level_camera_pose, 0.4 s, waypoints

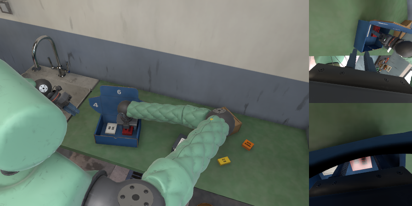R -109 1089 894, 2 99 17, 100 0 -8, 69. L -385 937 873, 64 76 -5, 76 -65 -6, 22. Base. Camera 1111, 3 70 72, 100 -4 0
R473772473502599517600500492069 L404734468564576495576435494022 B500500500

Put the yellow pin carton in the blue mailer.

R473765473
